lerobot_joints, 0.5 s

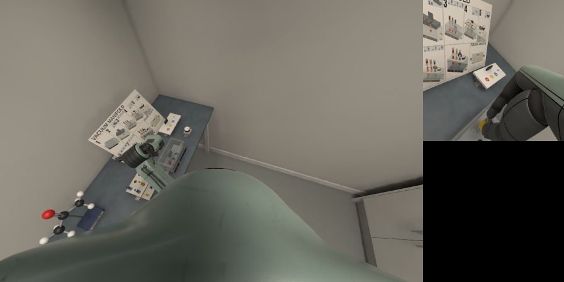R joints -54 6 123 -28 -98 36, 426 337 1056, 5 1 -100, 99 12 5, 3, tips 19 39 148, 22 68 150, 8 54 76, -14 51 67. Torso joints 784. Base. Camera 98 6 1749, 52 5 -86, 9 -100 0
{"j1.pos": -54.5, "j2.pos": 5.6, "j3.pos": 122.6, "j4.pos": -28.3, "j5.pos": -97.5, "j6.pos": 36.3, "grip.pos": 3, "thumb_x.pos": 18.8, "thumb_y.pos": 38.8, "thumb_z.pos": 148.5, "index_x.pos": 21.7, "index_y.pos": 67.6, "index_z.pos": 150.4, "middle_x.pos": 8.2, "middle_y.pos": 54.3, "middle_z.pos": 75.8, "ring_x.pos": -13.7, "ring_y.pos": 51.3, "ring_z.pos": 67.5, "t1.pos": 784.4, "forward.pos": 0.0, "left.pos": 0.0, "turn_left.pos": 0.0}

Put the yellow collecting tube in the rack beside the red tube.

{"j1.pos": -45.4, "j2.pos": -0.7, "j3.pos": 119.5, "j4.pos": -23.5, "j5.pos": -85.4, "j6.pos": 32.9, "grip.pos": 0, "thumb_x.pos": 21.1, "thumb_y.pos": 51.9, "thumb_z.pos": 145.4, "index_x.pos": 23.7, "index_y.pos": 54.4, "index_z.pos": 145.5, "middle_x.pos": 8.2, "middle_y.pos": 53.8, "middle_z.pos": 76.0, "ring_x.pos": -13.6, "ring_y.pos": 50.5, "ring_z.pos": 67.9, "t1.pos": 784.4, "forward.pos": -0.1, "left.pos": 0.0, "turn_left.pos": 0.0}
